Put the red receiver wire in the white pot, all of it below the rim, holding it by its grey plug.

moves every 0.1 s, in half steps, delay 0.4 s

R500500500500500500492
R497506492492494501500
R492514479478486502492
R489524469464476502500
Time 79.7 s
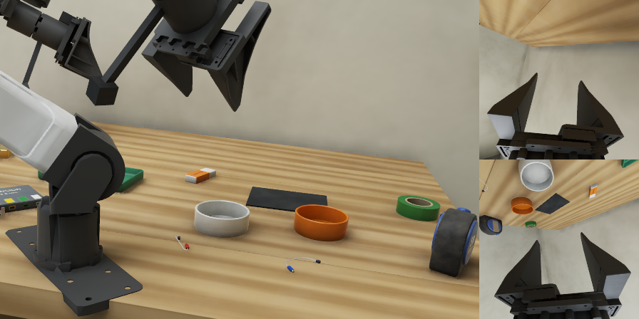C514 R495518413544563564420494560075 L431531532589540523467521592075

R486532460453470504492
R486536454447466503500
R485542452445464505492
R485550450443464505500
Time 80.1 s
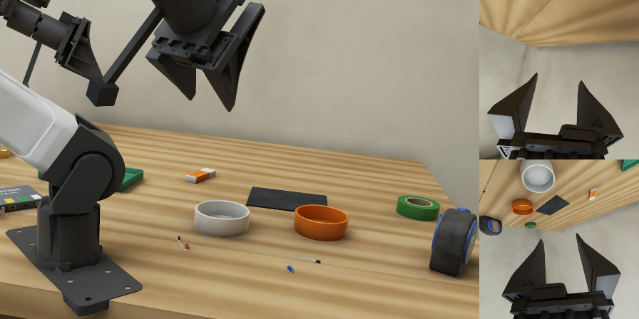C514 R495520412540567562418496558060 L431531532589540523467521592075

R485556448441464506492
R489558451441464506500
R491560453441466508492
R492562457441466508500
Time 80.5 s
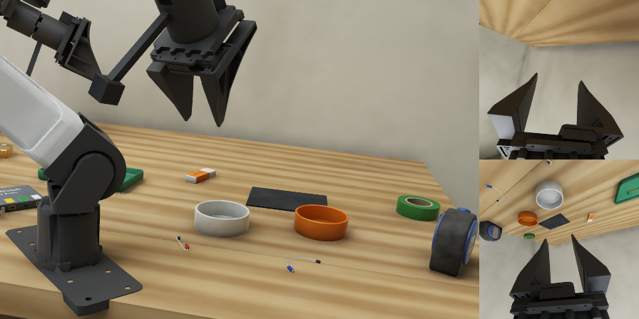C514 R493526407529581551410504544044 L431531532589540523467521592075

R494560463441466508492
R499554470443466505500
R504552476448468501493
R508554483450470499500
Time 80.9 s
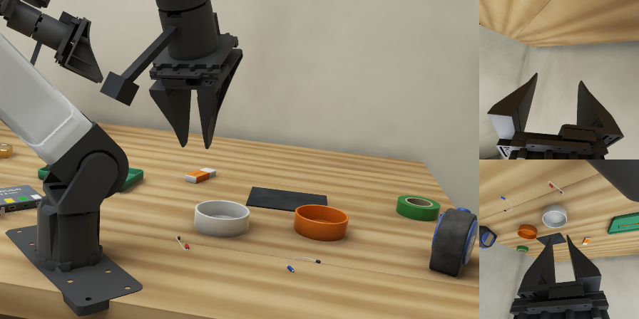C514 R492532403519591536405509529028 L431531532589540523467521592075

R509554487454470498500
R511552491454470498500
R509548493456470500500
R508538497456468502500
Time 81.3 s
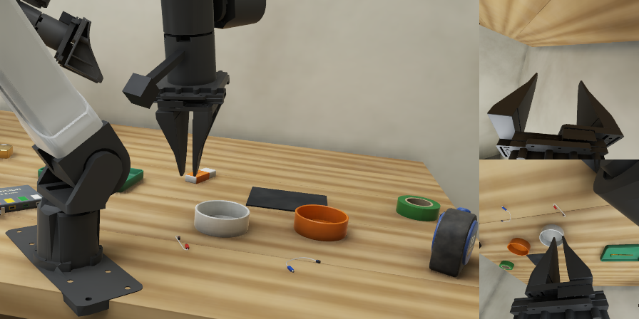C514 R490541401509599512401508508013 L431531532589540523467521592075

R508528505459468504500
R507518507468474503500
R509508507480482500500
R513498509
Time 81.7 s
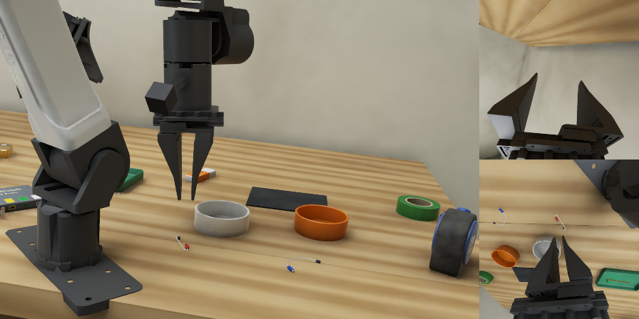C514 R490548400506600494400505493013 L431531532589540523467521592075

hold
R513494511
R509510511
R503536510502494498500
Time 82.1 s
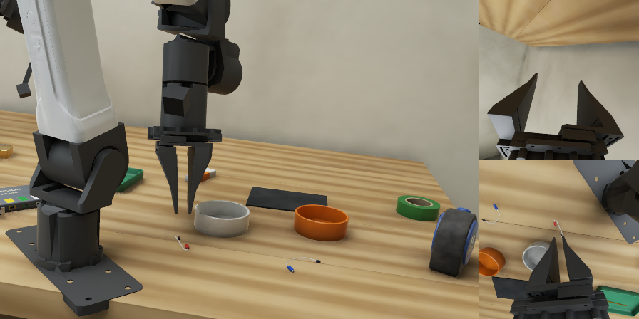C514 R489551400503597477402498481013 L431531532589540523467521592075

R499550508502494500500
R494556503
R492546499500496504500
R492532501500496504500
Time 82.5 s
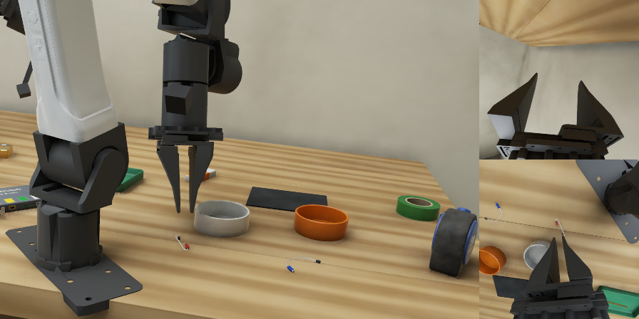C514 R489551400504597478402499480013 L431531532589540523467521592075

R494522501
hold
hold
R494508499
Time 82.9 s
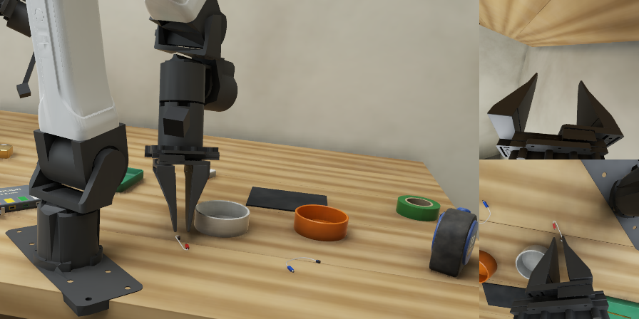C514 R489558400503597477402498479013 L431531532589540523467521592075

hold
hold
hold
hold
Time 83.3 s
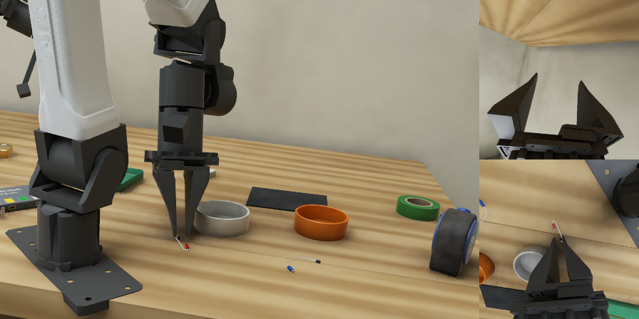C514 R489559400504597477402499479013 L431531532589540523467521592075

hold
hold
hold
hold
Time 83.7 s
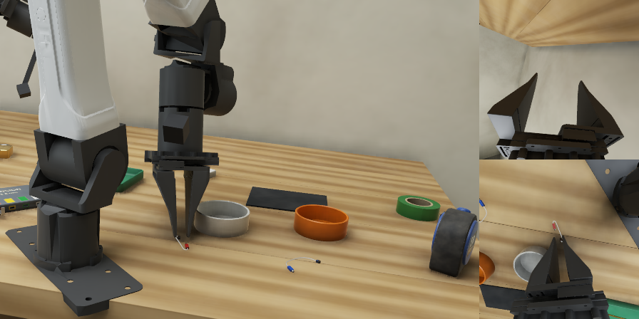C514 R489559400504597477402499479013 L431531532589540523467521592075

hold
hold
hold
hold
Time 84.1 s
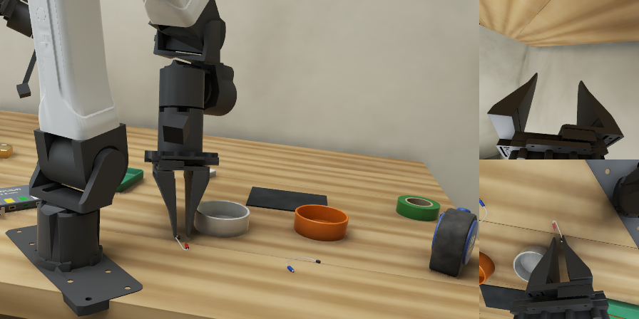C514 R489559400504597477402499479013 L431531532589540523467521592075

hold
hold
hold
hold
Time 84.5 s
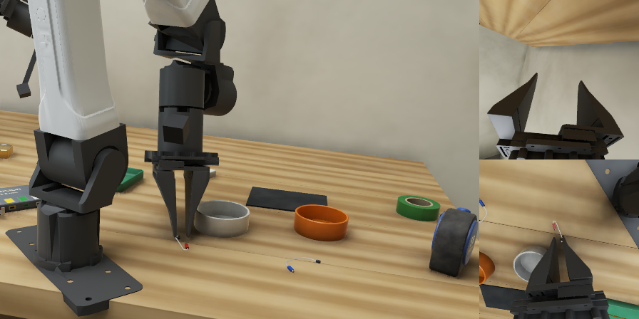C514 R489559400504597477402499479013 L431531532589540523467521592075

hold
R494508497498498504497
hold
R492510497495498506500
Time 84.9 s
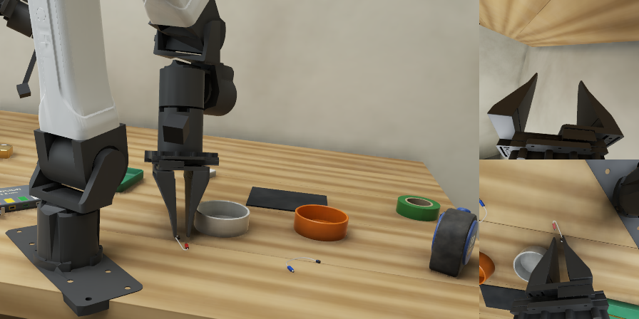C514 R489559400504597477402499479013 L431531532589540523467521592075

R492512497
hold
hold
hold
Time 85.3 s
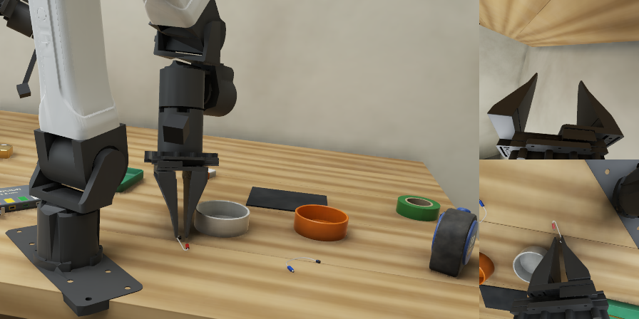C514 R488559400503597476402498479009 L431531532589540523467521592075

hold
hold
hold
R492510495497498506500
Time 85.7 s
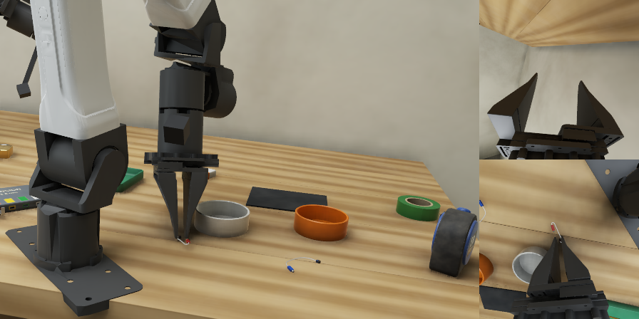C514 R488559400503597476402498478009 L431531532589540523467521592075

hold
R492510495495498506500
hold
hold
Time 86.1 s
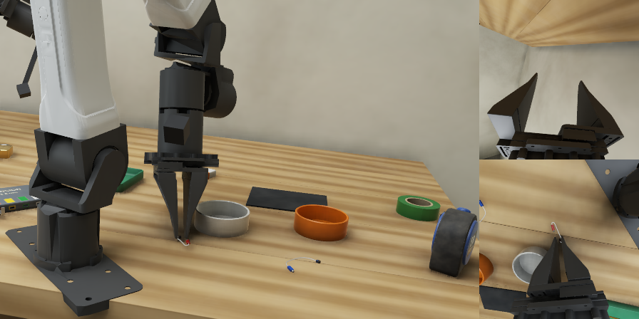C514 R488559400503597476402498478009 L431531532589540523467521592075

R492510495498498504503
R492510497500498504503
R494510497500498504497
hold
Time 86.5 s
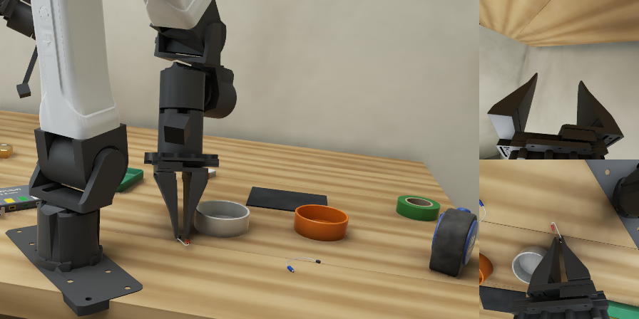C514 R488559400503597475402498478009 L431531532589540523467521592075

R492510497500498504497
hold
hold
hold
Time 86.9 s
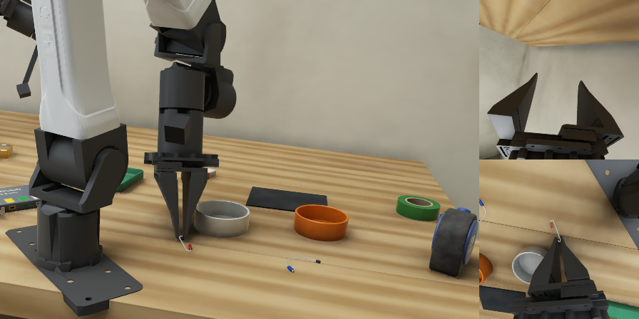C514 R488559400503597475402498478007 L431531532589540523467521592075

hold
hold
R493486505515496508500
R491462511529494513500
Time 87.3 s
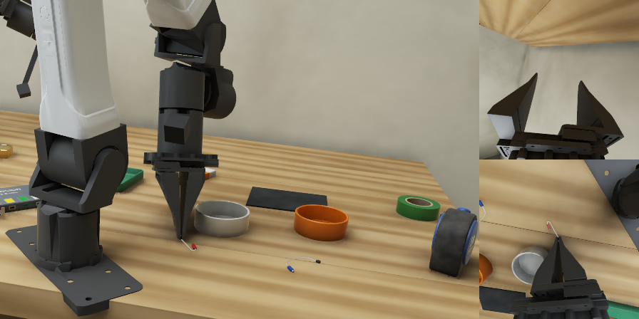C514 R488559400503597475402497478002 L431531532589540523467521592075

R487436511542492518500
R485416511546492521500
R501408528548490521500
R519412552548488519500
R547436579551488513500
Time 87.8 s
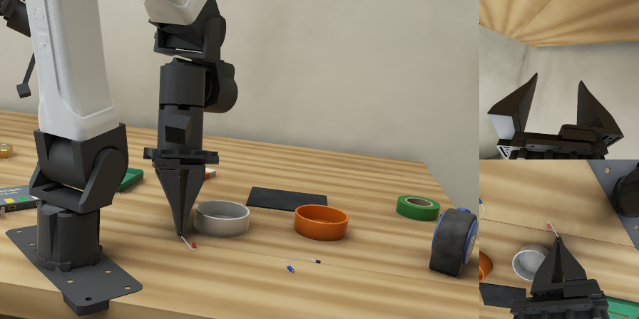C514 R488556401501599485403498478002 L431531532589540523467521592075

R565464599554488507500
R562494584540494504500
R550514561524498500500
R534514540512500499500
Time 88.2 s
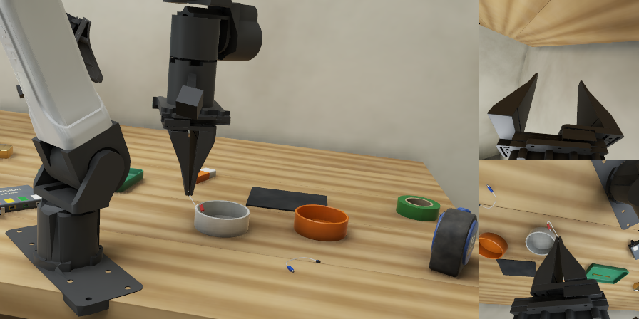C514 R492543406497600509403499477002 L431531532589540523467521592075

hold
hold
hold
hold
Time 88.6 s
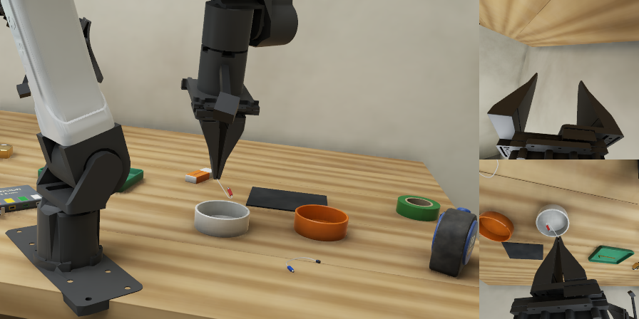C514 R498544414494598521403500476002 L431531532589540523467521592075

hold
hold
R507512509
R507528507504498498500
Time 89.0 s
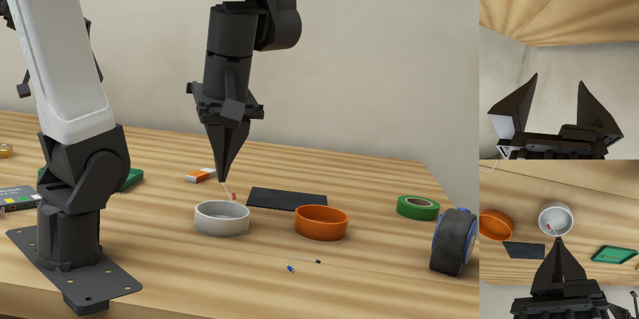C514 R500545415495597522403500477002 L431531532589540523467521592075

R507542507
R504554504
R504556504
R508552505
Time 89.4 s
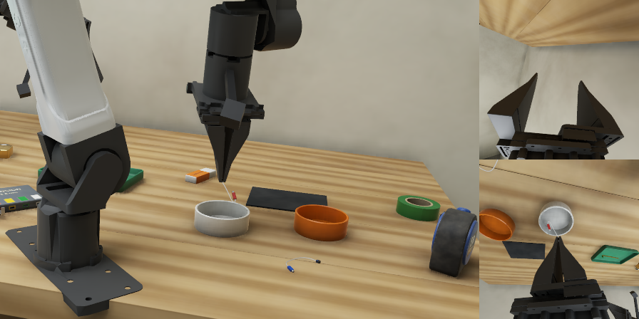C514 R500545416496597523403501477002 L431531532589540523467521592075

R507548507
R504544504
R500538502502500500500
R494532497500500502500
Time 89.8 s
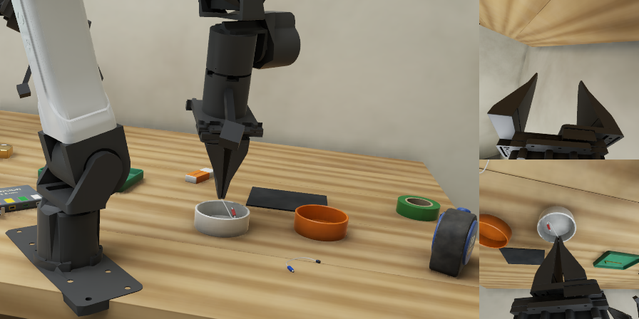C514 R500551415495597522403500476002 L431531532589540523467521592075

R494524497500500504500
hold
hold
hold
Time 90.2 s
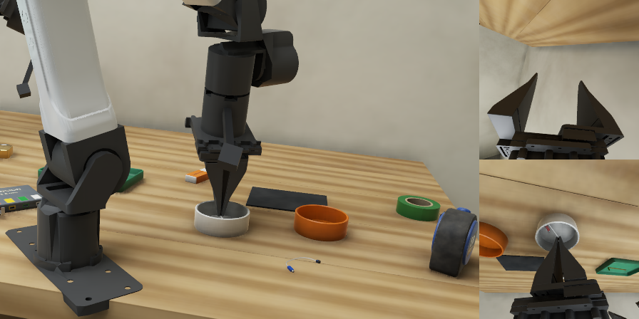C514 R500557415495597522403501476002 L431531532589540523467521592075

hold
hold
hold
R496508500500498502508
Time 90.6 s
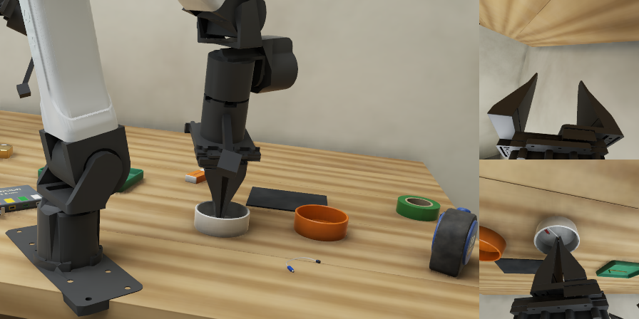C514 R500558415495597522403500476002 L431531532589540523467521592075

hold
hold
hold
R496506500
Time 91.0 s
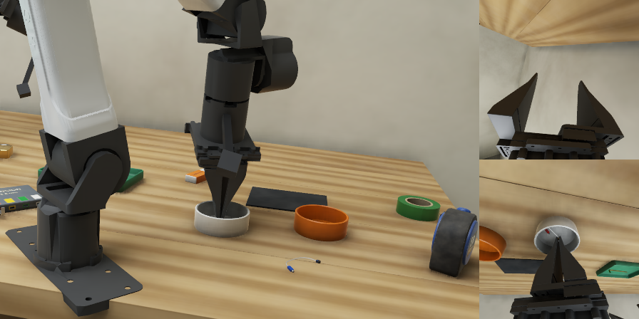C514 R500558415495597522403500476010 L431531532589540523467521592075

R494486499
R492466497
R488442495500500504500
R485418490497500506500
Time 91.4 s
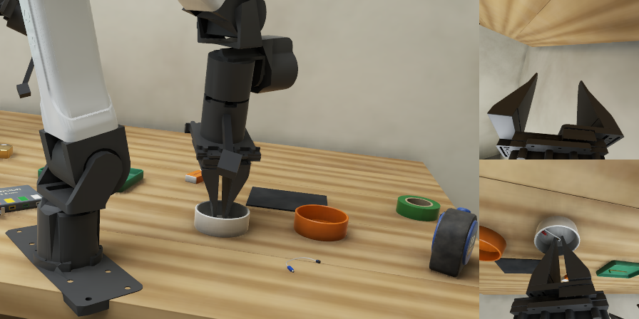C514 R500558415495597522403500476010 L431531532589540523467521592075

R468394479497500506500
R449380463493502509520
R446384459495502506500
R453398463500502500500
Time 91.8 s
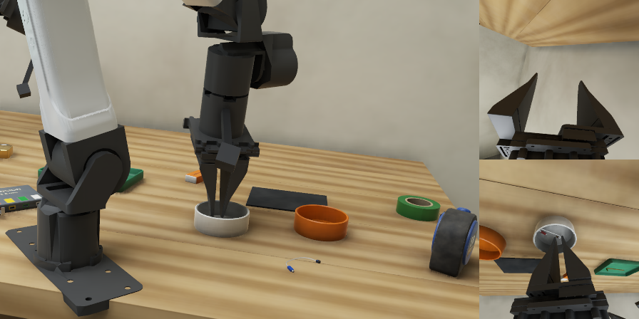C514 R499553414494598521403499476010 L431531532589540523467521592075

R464430472
hold
R483484486498502504500
R491492493
